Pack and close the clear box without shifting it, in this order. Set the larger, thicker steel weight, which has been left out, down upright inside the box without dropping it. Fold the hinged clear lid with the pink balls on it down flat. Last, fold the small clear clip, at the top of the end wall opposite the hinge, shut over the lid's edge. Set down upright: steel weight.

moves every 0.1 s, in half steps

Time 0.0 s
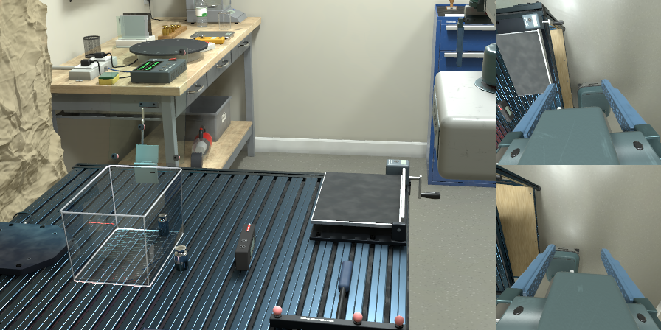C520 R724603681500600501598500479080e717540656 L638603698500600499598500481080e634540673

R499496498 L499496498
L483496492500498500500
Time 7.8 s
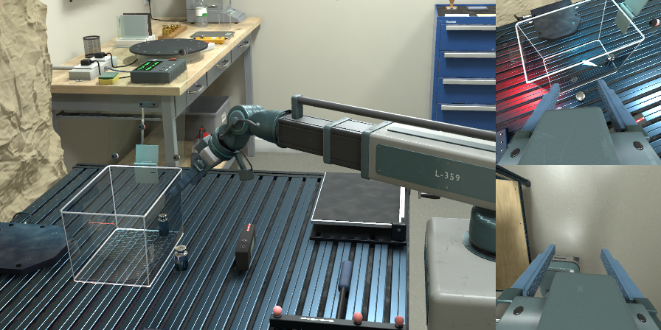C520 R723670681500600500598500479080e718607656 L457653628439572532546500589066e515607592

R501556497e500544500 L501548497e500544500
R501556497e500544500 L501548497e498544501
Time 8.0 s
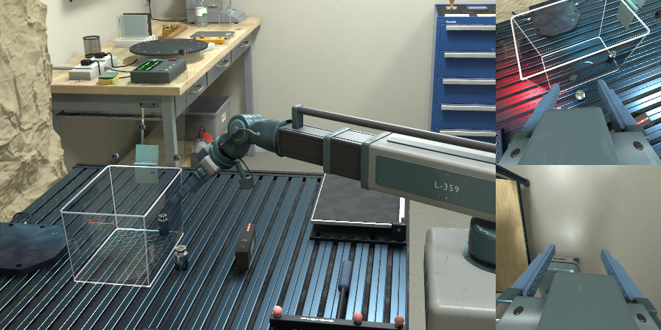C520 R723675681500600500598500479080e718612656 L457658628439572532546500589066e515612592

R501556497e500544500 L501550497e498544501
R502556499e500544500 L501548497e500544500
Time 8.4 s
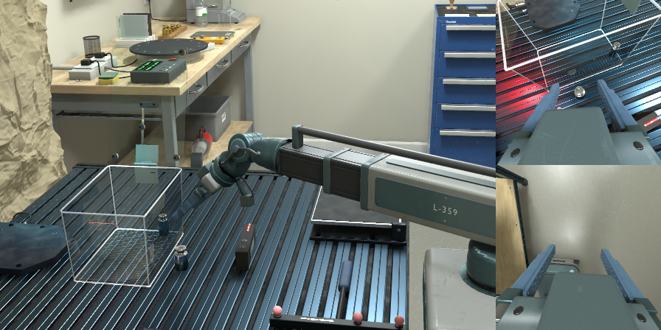C520 R723685681500600500598500479080e718622656 L457668628439572532546500589066e515622592

R501554497e499544498 L501546497e500544500
R501554497e500544500 L501548497e500544500
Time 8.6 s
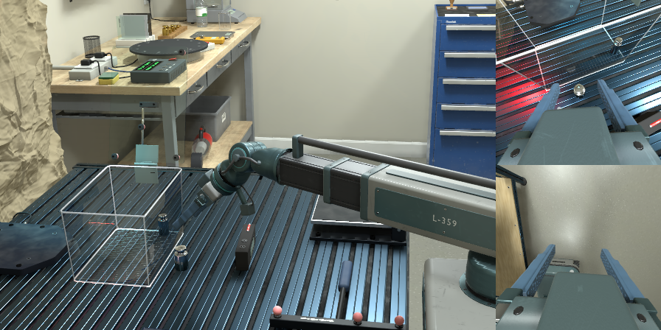C520 R723690681500600500598500479080e718627656 L457673628439572532546500589066e515627592

R501552497e500544500 L502546499e500544500
R501548497e500544500 L502540499e504544498
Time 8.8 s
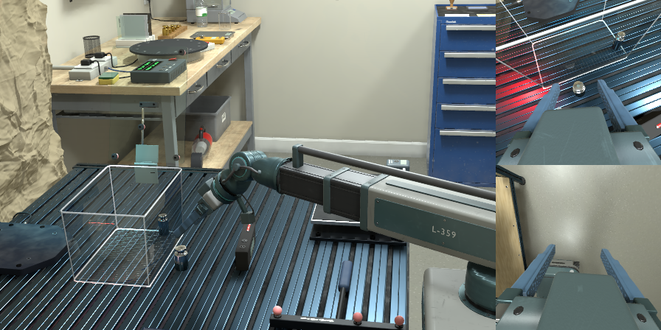C520 R723695681500600500598500479080e718632656 L457678628439572532546500589066e515632592

R501538497e500542500 L501532497e505542496
R502528499e500532500 L501524497e503532496
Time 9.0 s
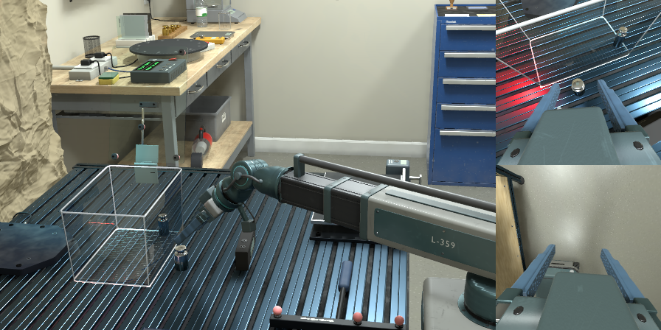C520 R723700681500600500598500479080e718637656 L457682628438571533546500589066e516637592

R500516500e500520500 L501514497e502520499
R499508498e500512500 L501508497e500512500
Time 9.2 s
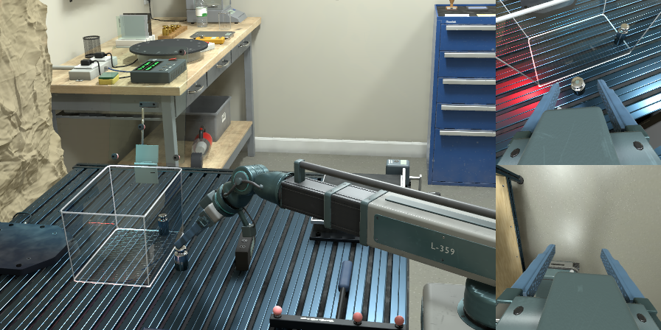C520 R723702681500600500598500479080e718639656 L457684628437571533546500589066e516639591

hold
R501498497
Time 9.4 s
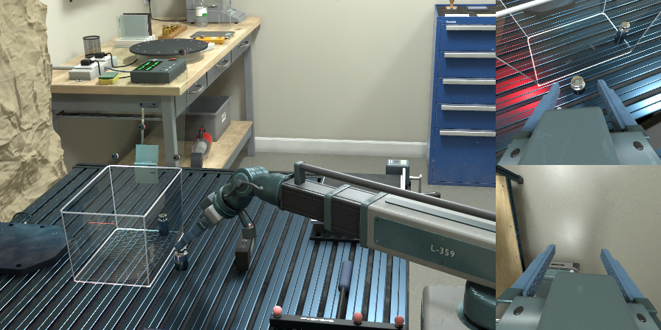C520 R723703681500600500598500479080e718640656 L457685628438571533546500589066e516640591

hold
hold
L497512499496500491500
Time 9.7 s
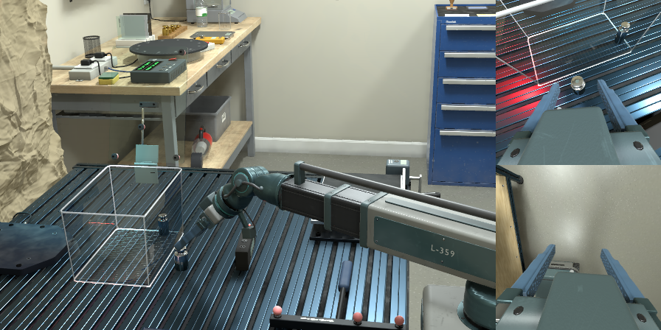C520 R723703681500600500598500479080e718640656 L457685628438571533546500589066e516640591

L492526502491500482500
L486536504489500477500
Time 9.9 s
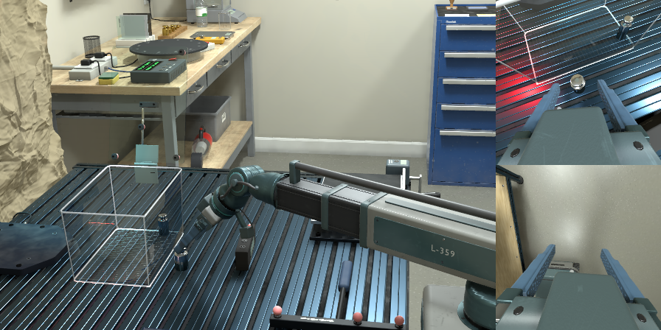C520 R723703681500600500598500479080e718640656 L456688628442576531546500589066e512640593

L487538502485500474500
L487534502485500474500
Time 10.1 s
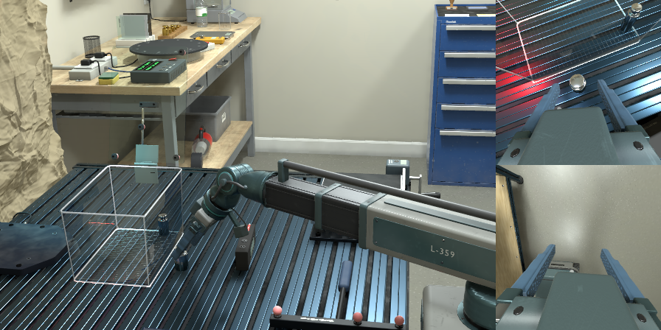C520 R723703681500600500598500479080e718640656 L455692629450582526546500589066e506640597

L490530502485500474500
L492524502489500477500
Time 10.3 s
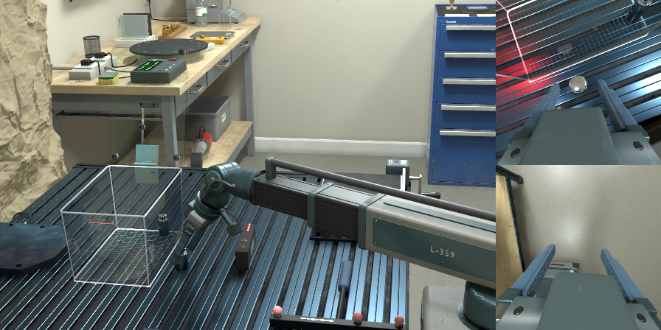C520 R723703681500600500598500479080e718640656 L453695629458588522546500589066e500640600

L492516502491500480460
L493512499492500484460
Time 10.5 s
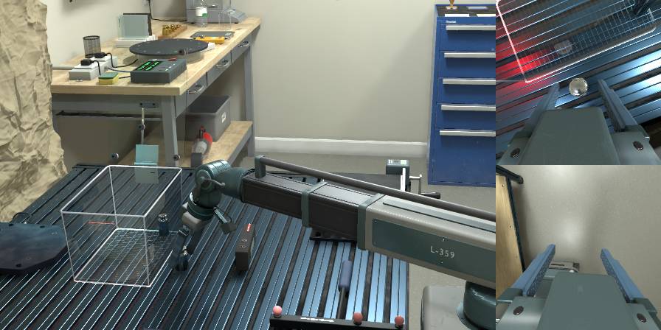C520 R723703681500600500598500479080e718640656 L453698630465592519547500588066e495640603

L496508500494500487460
hold
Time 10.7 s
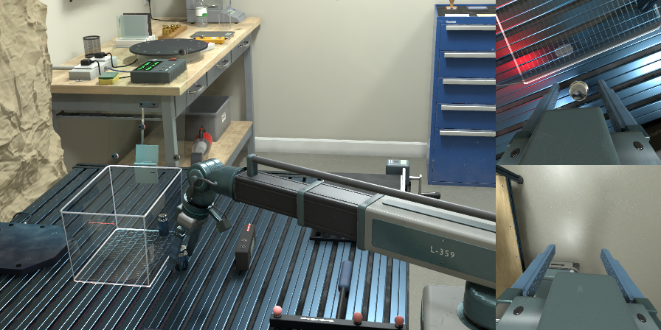C520 R723703681500600500598500479080e718640656 L452699630469594517547500588062e492640605

L501498497499500498460
L501496497500500500460
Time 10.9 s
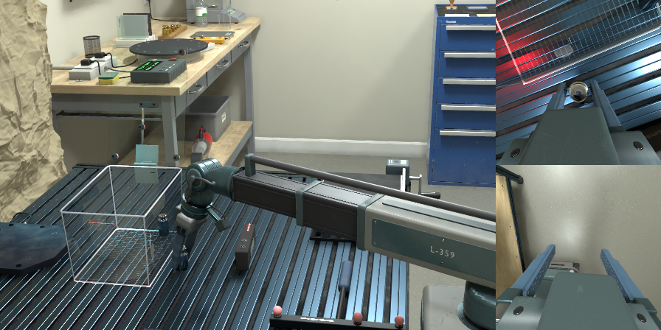C520 R723703681500600500598500479080e718640656 L452699630470594516547500588033e491640605

L501496497500500500467
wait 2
R501496497 L501494497
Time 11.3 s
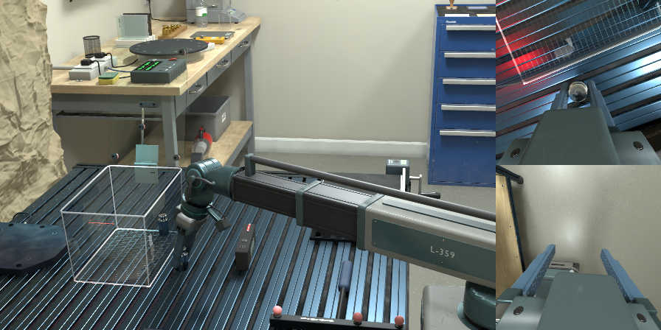C520 R723703681500600500598500479080e718640656 L452699630470594516547500588031e491640605

R501488497e500490500 L501486497e500490500
R501476497e500478500 L501474497e500478500
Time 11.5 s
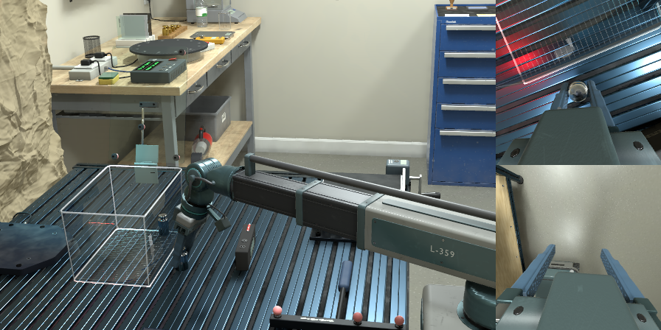C520 R723702681500600500598500479080e718639656 L452699630470594516547500588031e491639605

R501464497e500466500 L501462497e500466500
R502454499e500460500 L501450497e504460498
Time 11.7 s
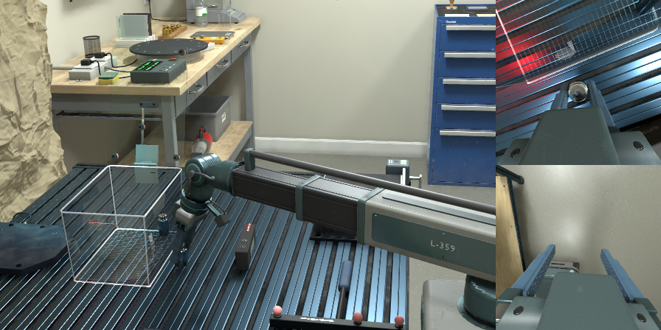C520 R723699681500600500598500479080e718636656 L452695630470594516547500588031e491636605

R502444499e500456500 L502440499e507456497
R501440497e500456500 L502436499e510456498
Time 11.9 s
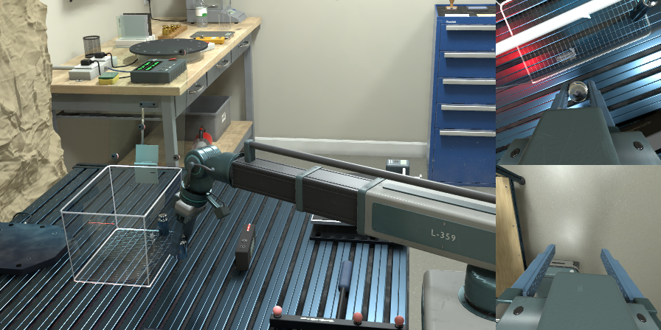C520 R723694681500600500598500479080e718631656 L452690630469594516547500588031e491631605

R501440497e500456500 L501438497e507456497
R502438499e500456500 L503436496e505456497
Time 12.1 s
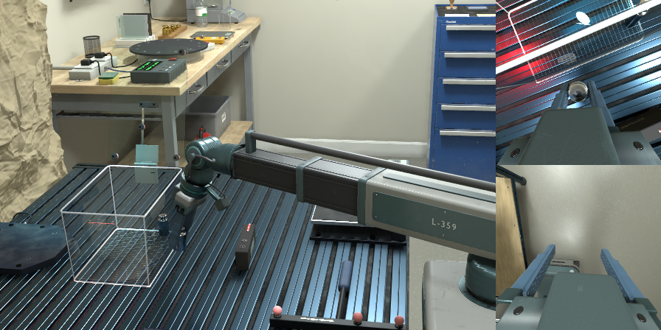C520 R723689681500600500598500479080e717626656 L452685630469593517547500588031e492626604

R502438499e500456500 L503438496e504456498
R503440496e500456500 L502440499e503456501
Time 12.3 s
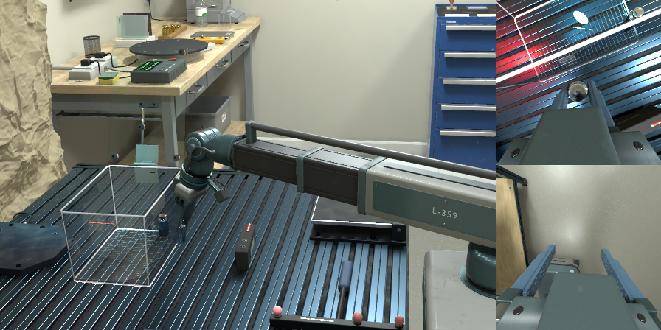C520 R723684681500600500598500479080e718621656 L452680630468593517547500588031e492621604

R501438497e500456500 L501438497e503456501
R501438497e500456500 L501438497e502456499
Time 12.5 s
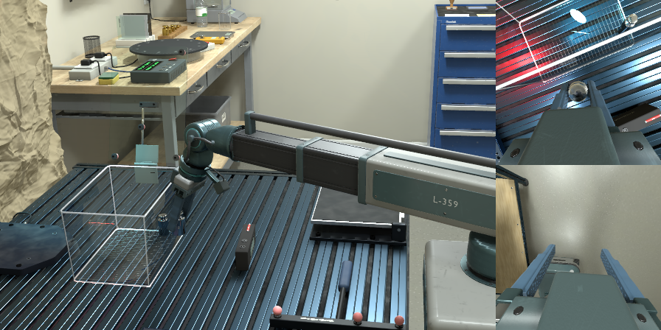C520 R723679681500600500598500479080e718616656 L452675630469593517547500588031e492616604

R501440497e500456500 L501440497e502456499
R501438497e500456500 L501438497e503456501
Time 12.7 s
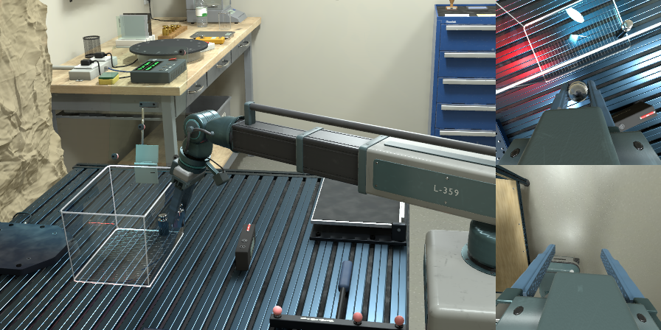C520 R723674681500600500598500479080e717611656 L452670630469593517547500588031e492611604

R502438499e500456500 L503438496e504456498
R502440499e500456500 L503440496e504456500
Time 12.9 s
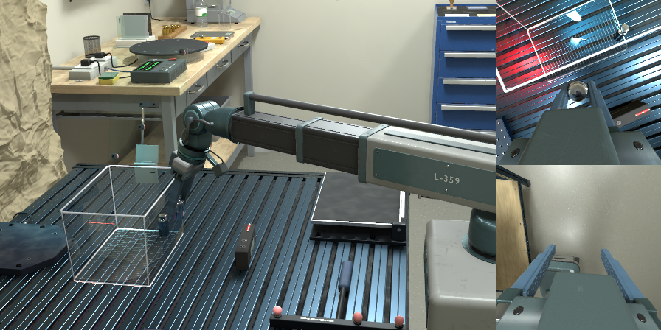C520 R723669681500600500598500479080e718606656 L452665630468593517547500588031e492606604

R503440496e500456500 L502440499e503456501
R503440496e500456500 L502440499e503456501
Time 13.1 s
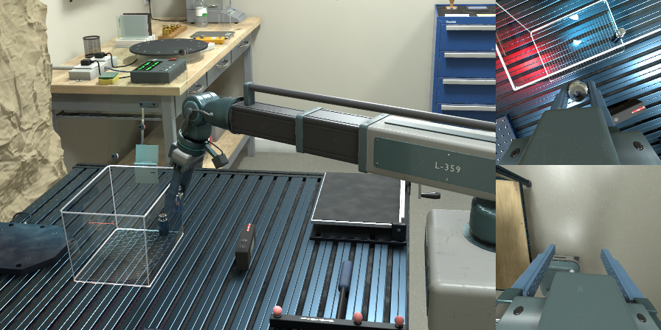C520 R723664681500600500598500479080e718601656 L452660630469593517547500588031e492601604

R501442497e500456500 L501442497e502456499
R502448499e500456500 L503448496e498456501
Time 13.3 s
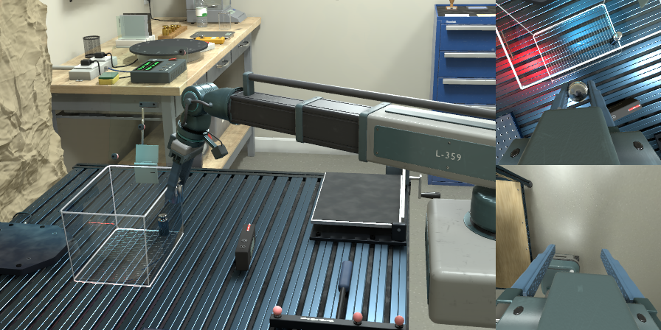C520 R723659681500600500598500479080e718596656 L452655630469594517547500588031e492596604

R501458497e500462500 L503458496e497462504
R501474497e500478500 L501472497e497478504
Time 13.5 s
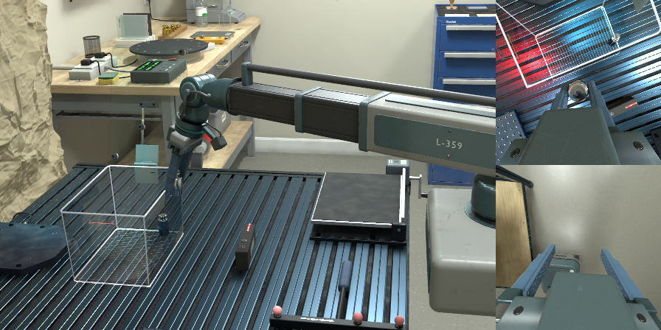C520 R723654681500600500598500479080e718591656 L452651630470594516547500588031e491591605

hold
hold
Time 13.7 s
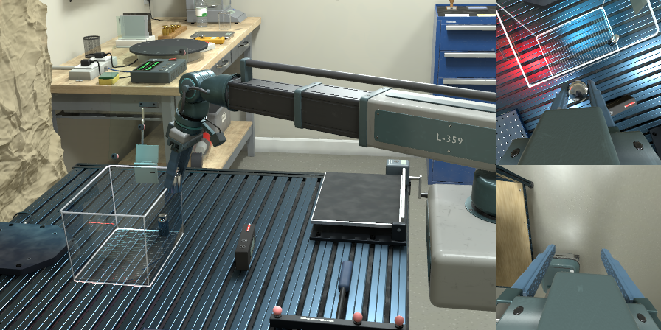C520 R723653681500600500598500479080e717590656 L452650630470594516547500588031e491590605

hold
R503498496
hold
